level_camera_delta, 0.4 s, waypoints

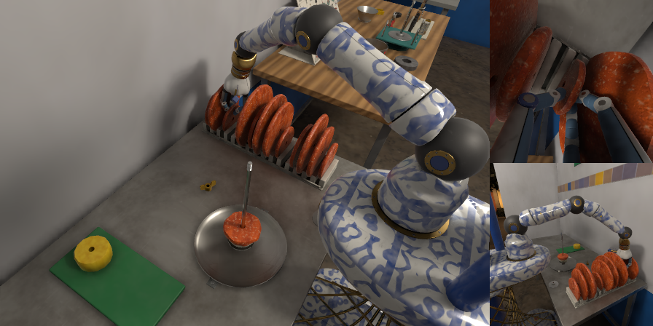R -1 665 924, -15 99 9, -83 -17 54, 5, tips 0 -18 146, 5 4 146, -6 4 146. Base. Camera 767, 5 71 70, 100 -7 0

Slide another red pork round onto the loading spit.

R495441493500500500508t500520489i476485480m523486481
